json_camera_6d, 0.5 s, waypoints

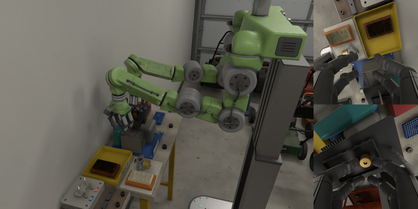R -88 22 1314, 12 90 42, 67 -38 64, 22, tips 18 -19 147, 18 19 147, -18 10 144, -18 -10 144. L -162 105 1110, -1 86 51, -82 -30 49, 28, tips 18 22 147, 18 -22 146, -18 -22 146, -18 21 147. Base. Camera 1771, 0 -86 -51
{"right": {"position": [-0.088, 0.022, 1.314], "rotation": [-0.736, -0.203, 0.646, 0.667, -0.381, 0.640], "gripper": 0.022, "thumb": [0.018, -0.019, 0.147], "index": [0.018, 0.019, 0.147], "middle": [-0.018, 0.010, 0.144], "ring": [-0.018, -0.010, 0.144]}, "left": {"position": [-0.162, 0.105, 1.110], "rotation": [-0.576, 0.415, -0.704, -0.818, -0.298, 0.492], "gripper": 0.028, "thumb": [0.018, 0.022, 0.147], "index": [0.018, -0.022, 0.146], "middle": [-0.018, -0.022, 0.146], "ring": [-0.018, 0.021, 0.147]}, "base": [0.000, 0.000, 0.000]}

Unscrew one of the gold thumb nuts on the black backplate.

{"right": {"position": [-0.105, 0.017, 1.306], "rotation": [0.217, -0.359, 0.908, 0.975, 0.115, -0.188], "gripper": 0.022, "thumb": [0.019, -0.020, 0.147], "index": [0.018, 0.020, 0.147], "middle": [-0.018, 0.019, 0.146], "ring": [-0.018, -0.018, 0.146]}, "left": {"position": [-0.163, 0.105, 1.111], "rotation": [-0.576, 0.415, -0.705, -0.818, -0.298, 0.493], "gripper": 0.028, "thumb": [0.018, 0.022, 0.147], "index": [0.018, -0.022, 0.147], "middle": [-0.018, -0.022, 0.147], "ring": [-0.018, 0.022, 0.147]}, "base": [0.000, 0.000, 0.000]}
